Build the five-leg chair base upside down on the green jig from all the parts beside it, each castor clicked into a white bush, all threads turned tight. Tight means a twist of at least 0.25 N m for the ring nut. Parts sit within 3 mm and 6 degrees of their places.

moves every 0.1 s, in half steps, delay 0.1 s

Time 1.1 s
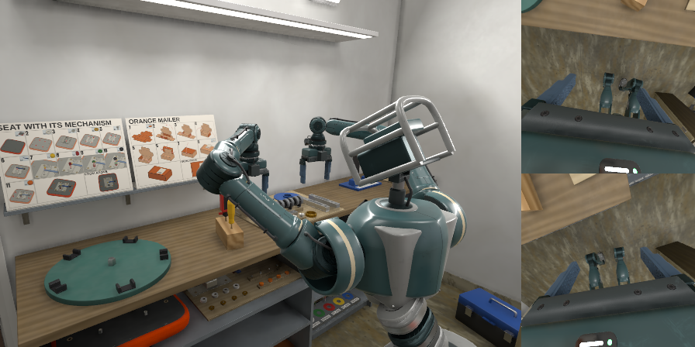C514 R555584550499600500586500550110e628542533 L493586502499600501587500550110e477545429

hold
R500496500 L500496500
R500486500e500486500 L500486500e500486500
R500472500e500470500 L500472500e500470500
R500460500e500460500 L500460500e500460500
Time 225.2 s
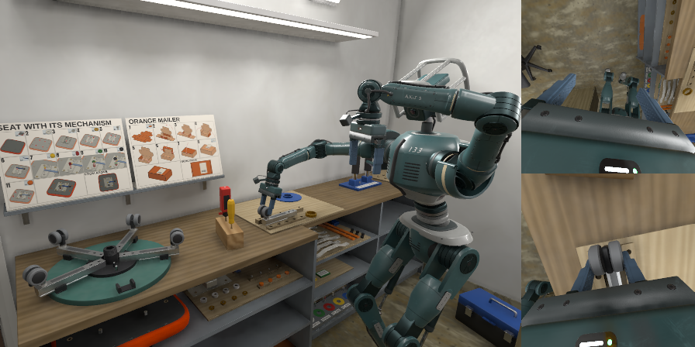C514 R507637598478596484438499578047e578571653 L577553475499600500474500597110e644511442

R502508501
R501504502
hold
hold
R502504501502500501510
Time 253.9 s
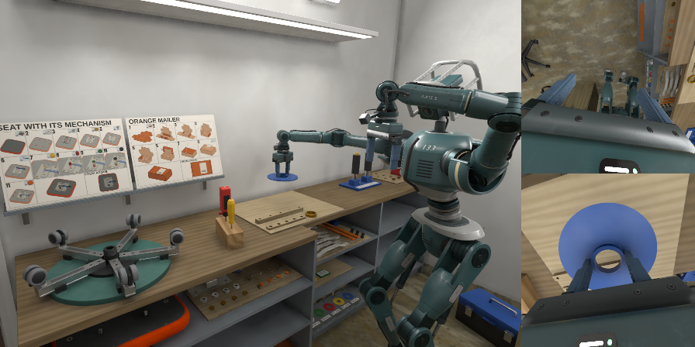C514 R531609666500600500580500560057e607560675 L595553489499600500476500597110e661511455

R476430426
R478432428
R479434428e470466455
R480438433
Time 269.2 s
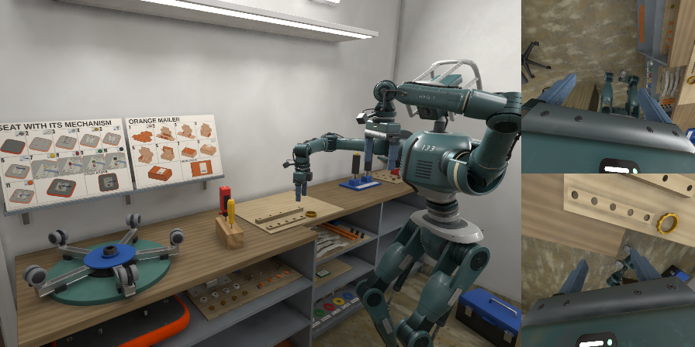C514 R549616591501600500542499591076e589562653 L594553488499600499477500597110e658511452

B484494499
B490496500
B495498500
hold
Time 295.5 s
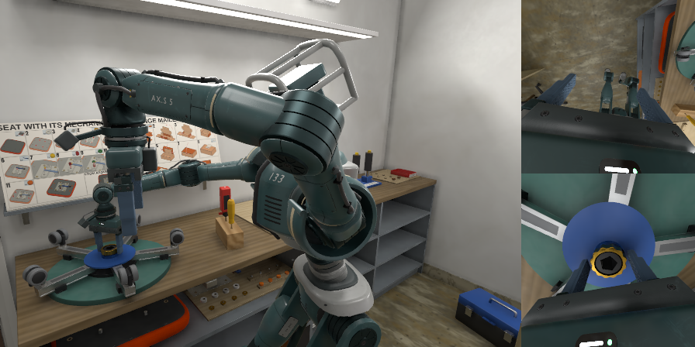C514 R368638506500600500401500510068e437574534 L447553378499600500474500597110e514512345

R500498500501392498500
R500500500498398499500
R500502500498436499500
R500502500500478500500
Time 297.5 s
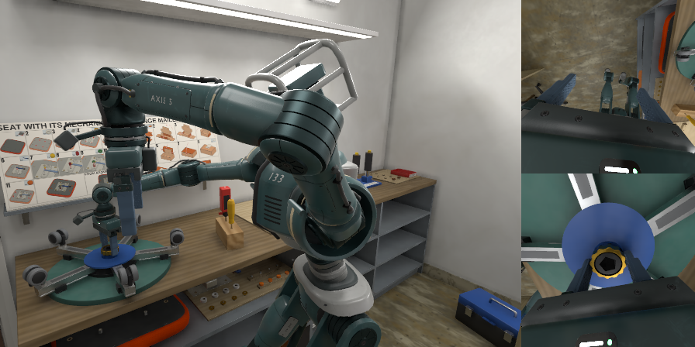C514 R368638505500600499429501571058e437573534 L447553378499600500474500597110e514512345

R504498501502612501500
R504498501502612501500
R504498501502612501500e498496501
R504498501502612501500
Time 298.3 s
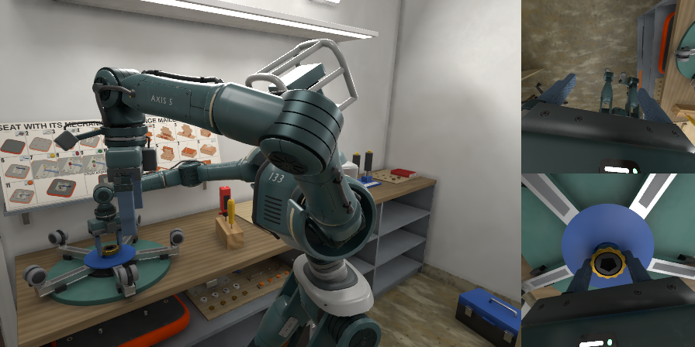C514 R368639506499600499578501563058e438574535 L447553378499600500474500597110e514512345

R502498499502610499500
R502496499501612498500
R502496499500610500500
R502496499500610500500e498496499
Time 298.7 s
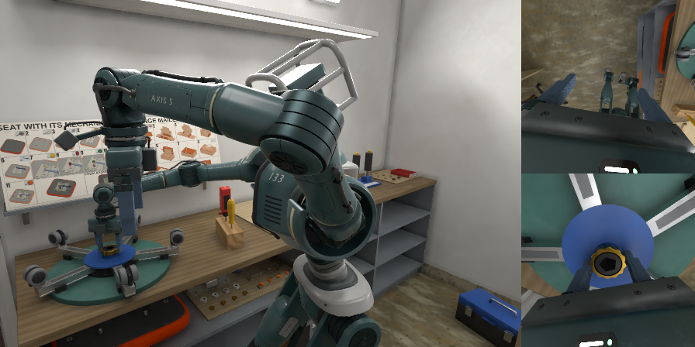C514 R368639506499600500599501484058e438574535 L447553378499600500474500597110e514512345

R502496499500604500500
R501496498500564500500
R501496498500522500500
hold
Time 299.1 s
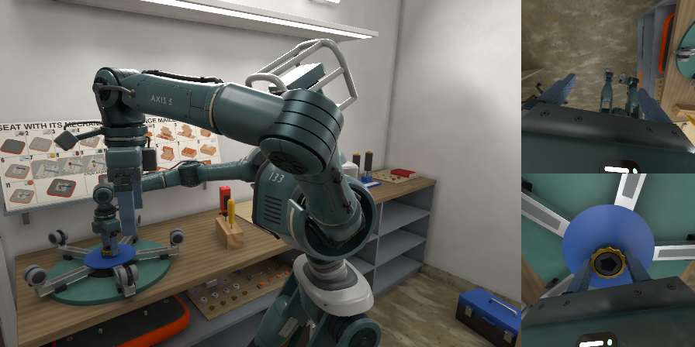C514 R368639506500600500573500432058e437574535 L447553378499600500474500597110e514512345

hold
R501498498500498500510
R501500498500492500500
R500500500500454500500
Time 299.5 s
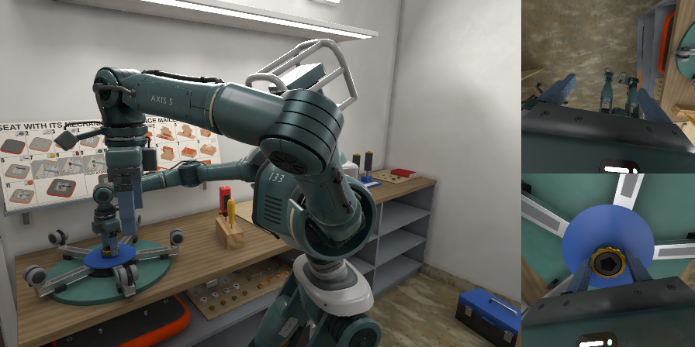C514 R368639505500600500573500432064e437574534 L447553378499600500474500597110e514512345

R499502502501412498500
R501502502501394498500
R502500501500390500500e499494504
R500500500500392500500
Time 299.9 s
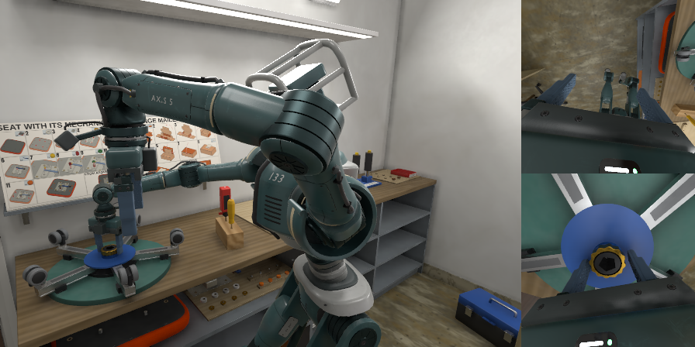C514 R368639506500600500599500490068e437575534 L447553378499600500474500597110e514512345

R500500500500392500500
R500500500499392498500
R499500502501392498500e499496498
R500500500500390500500
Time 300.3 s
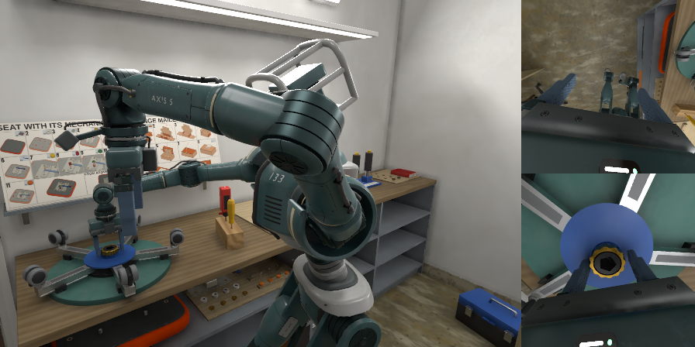C514 R368639506500600500575500566068e437574534 L447553378499600500474500597110e514512345

R501500498500392500500
R500500500501392498500
R500500500501390498500e499494498
R500500500498390499500
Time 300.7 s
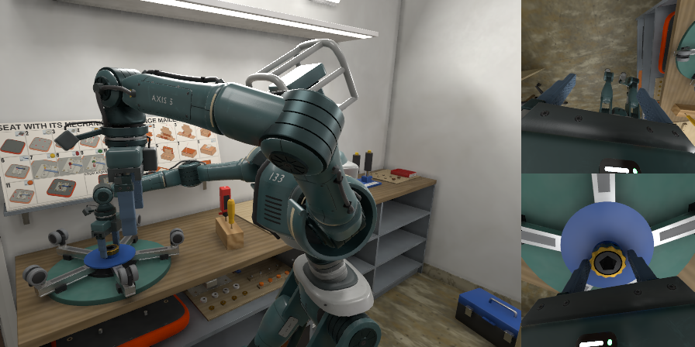C514 R368639506500600500502500600068e437574534 L447553378499600500474500597110e514512345

R500500500498392499500
R500502500501392498500
R500500500501392498500
R500498500500392500500e499494502
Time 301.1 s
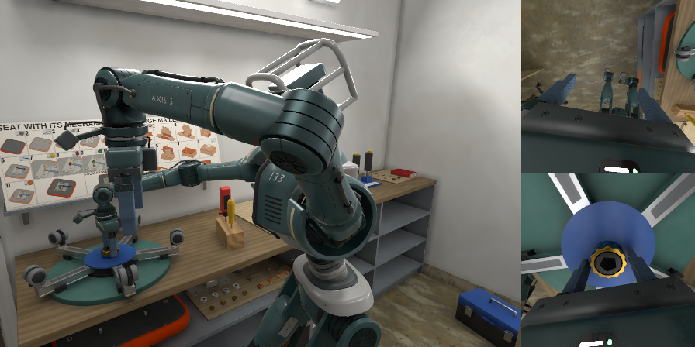C514 R368639505500600500427500569068e437574534 L447553378499600500474500597110e514511345

R500500500500392500500
R500500500500392500500
R500502500500390500500
R499500502500392500500
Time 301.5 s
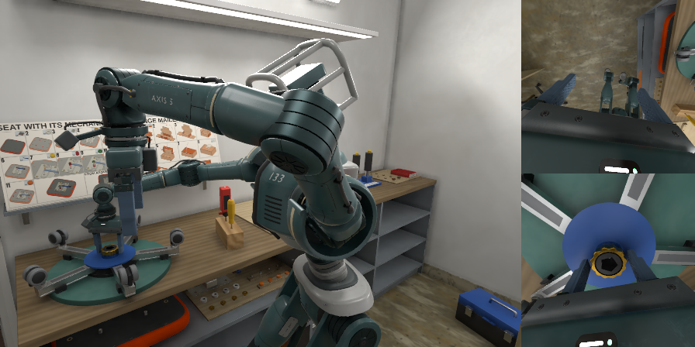C514 R368639505500600500400500493068e437573534 L447553378499600500474500597110e514512345

R500500500501392498500e499492498
R500500500501390498500
R500498500498400499500
R500500500498438499500
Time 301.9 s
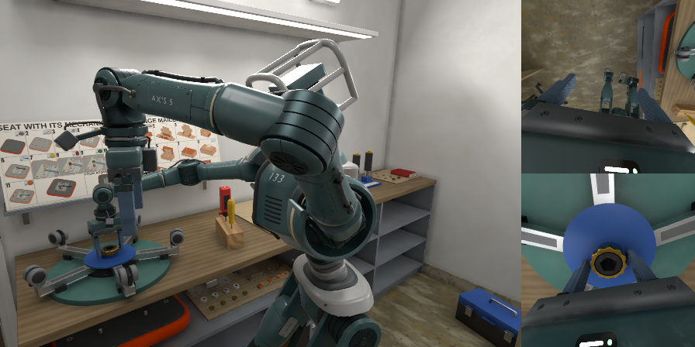C514 R368639506500600500438500422068e437573534 L447553378499600500474500597110e514512345

R500500500500478500500
hold
hold
R500500500500500500460
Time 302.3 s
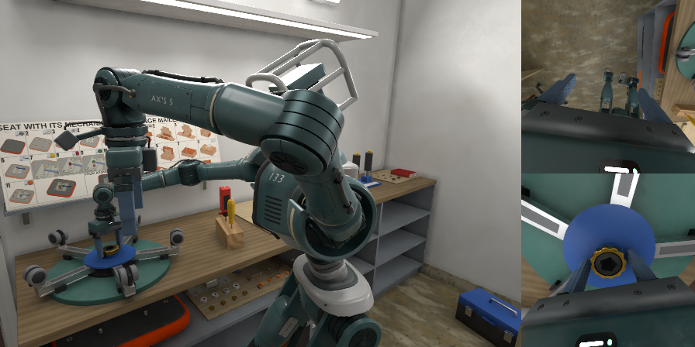C514 R368639506500600500453500412068e437573534 L447553378499600500474500597110e514512345

R500500500500500500460
R500500500500500500460
R500500500500502500490
R500500500500508500490
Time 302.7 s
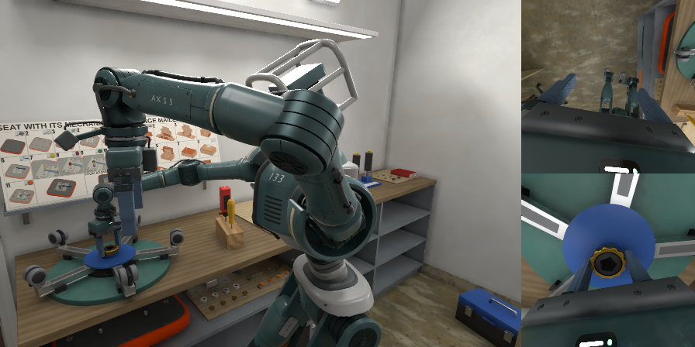C514 R368639506500600500453500412057e437573534 L447553378499600500474500597110e514512345

R500500500500542500490
R500500500500580500500
R500500500500598500500e500496500
R502500501502602501500
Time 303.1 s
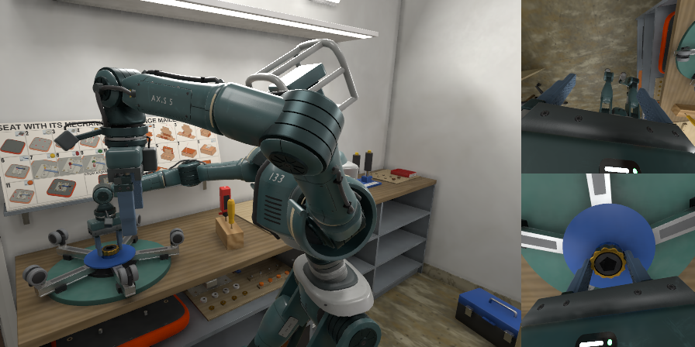C514 R368639505500600500422500438057e437573534 L447553378499600500474500597110e514512345

R502500501502602501500
R502500501500600500500
R502500501500600500500
R502500501502602501500e500496500
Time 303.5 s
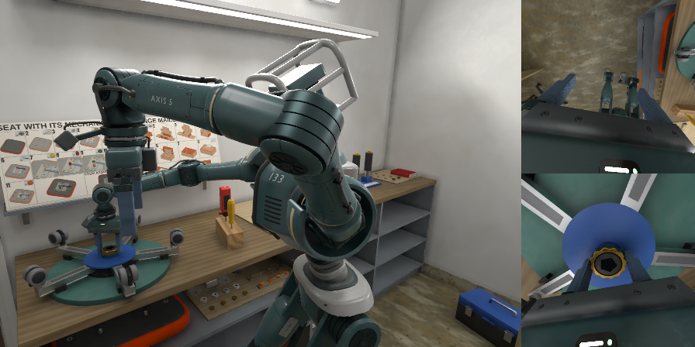C514 R368639505500600500401500510057e437573534 L447553378499600500474500597110e514512345

R502500501502602501500
R502500501502602501500
R502500501501602502500
R504500501501602502500
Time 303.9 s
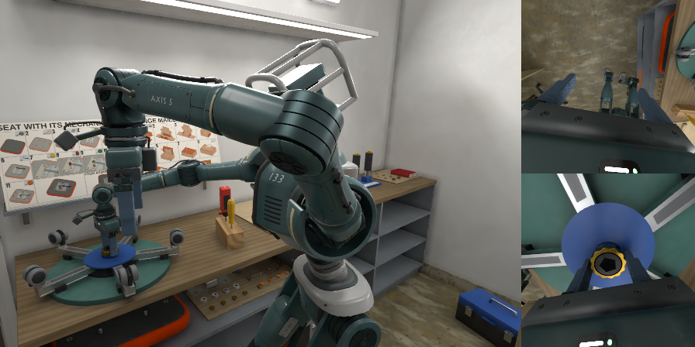C514 R368639505500600500436501577057e437573534 L447553378499600500474500597110e514512345

R504500501502600501500e503494505
R504498501502602501500
R504498501502602501500
R504498499502600501500
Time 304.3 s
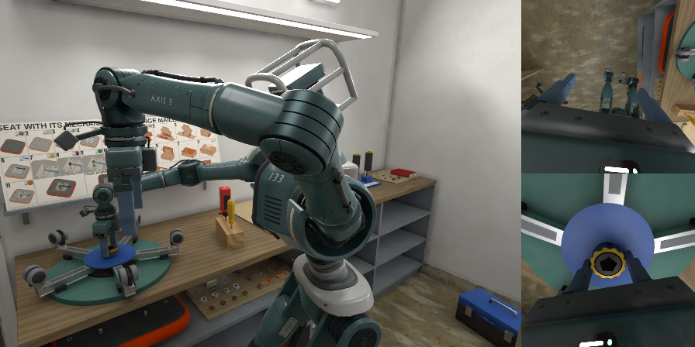C514 R368639506500600499508501600057e437573534 L447553378499600500474500597110e514512345

R504498499502602499500
R504498499502602499500
R502498499502600499500e499496496
R502498499500600500500
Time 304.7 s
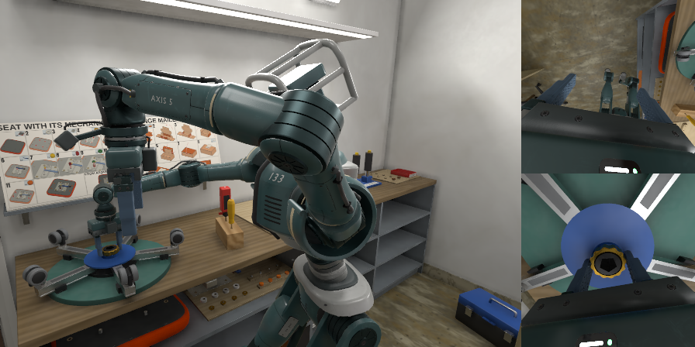C514 R368639506499600500576501565057e437574535 L447553378499600500474500597110e514512345

R502498499500600500500
R502498499500598500500
R502498499500584500500
R502498499500566500500e498498499
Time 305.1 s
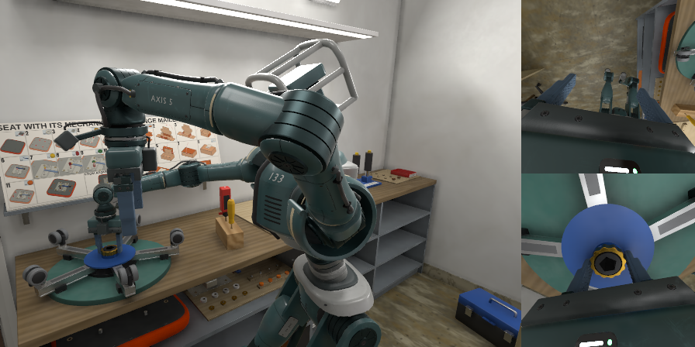C514 R368639506500600500600500497057e437574535 L447553378499600500474500597110e514512345

R502498499500548500500
R502498501500534500500
R502498501500522500500
hold
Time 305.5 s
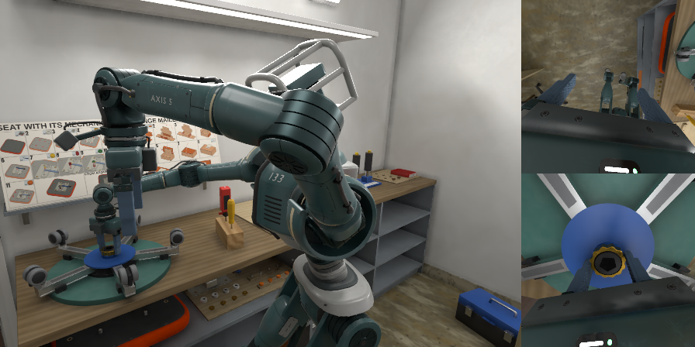C514 R368639505500600500594500467057e437574534 L447553378499600500474500597110e514512345

hold
hold
R502498501500506500517
hold
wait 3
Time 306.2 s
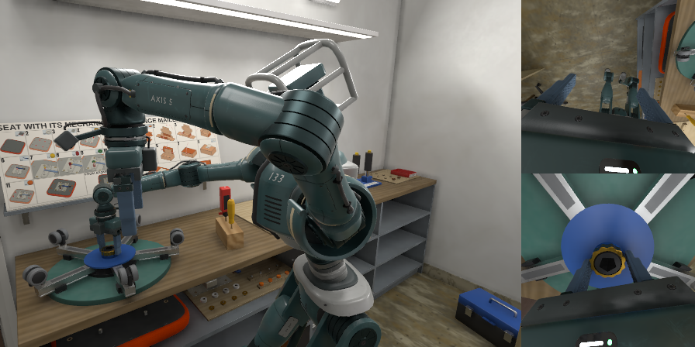C514 R368639506500600500594500465064e437574534 L447553378499600500474500597110e514512345

hold
R498494499
R500478500
R503456497
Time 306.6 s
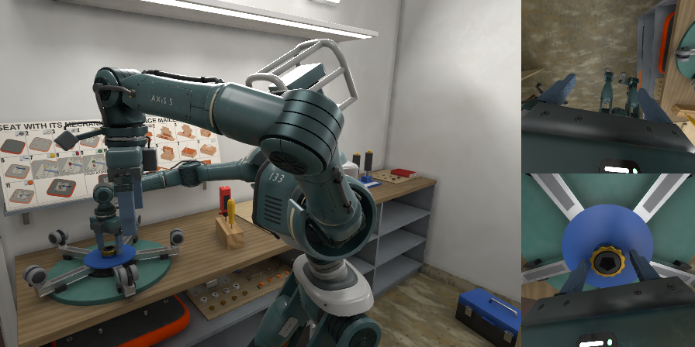C514 R368638505500600500593500464074e438574535 L447553378499600500474500597110e514512345

R508436492500498500500
R519426476501492498500e503464513
R532422457501486498500e501464511
R541424445500484500500e501466511
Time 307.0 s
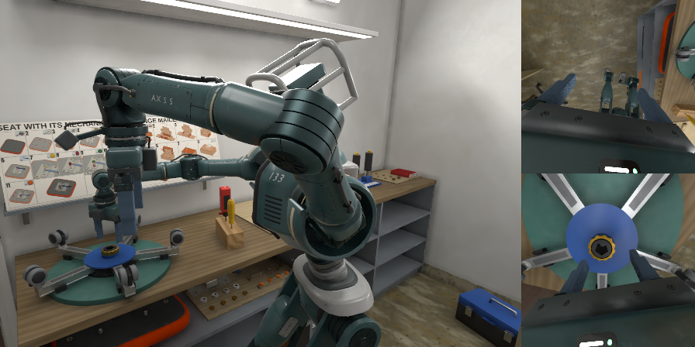C514 R371623502500600500595500468074e438569537 L447553378499600500474500597110e514511345

R545428439500482500500
R541436445500482500500
R529454460500488500500
R516476479501494498500
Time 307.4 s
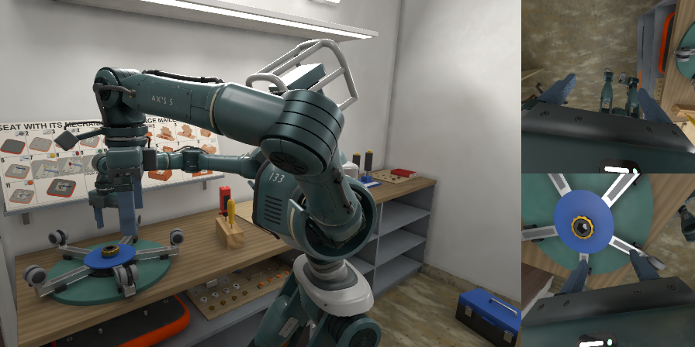C514 R381608490499600500598501480074e438562539 L447553378499600500474500597110e514512345

R506490491
hold
hold
hold
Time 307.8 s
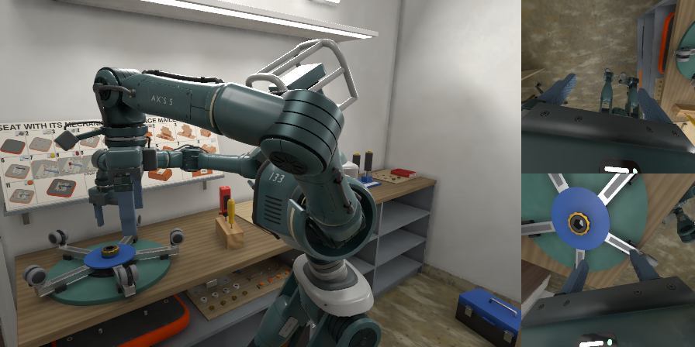C514 R382606488500600500598500482074e438561538 L447553378499600500474500597110e514512345

hold
hold
hold
hold
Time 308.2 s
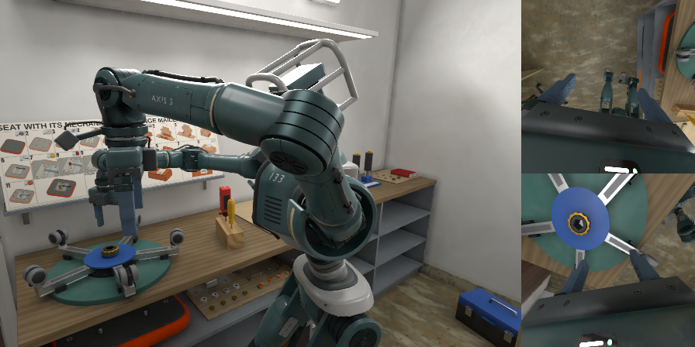C514 R382606488500600500598500482074e438561538 L447553378499600500474500597110e514512345

hold
hold
hold
hold
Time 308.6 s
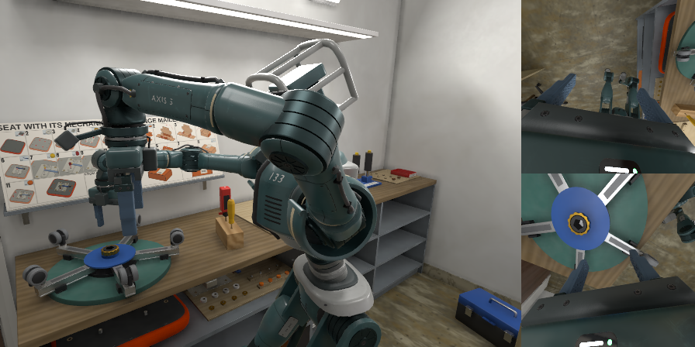C514 R382606488500600500598500482074e438561538 L447553378499600500474500597110e514512345

done
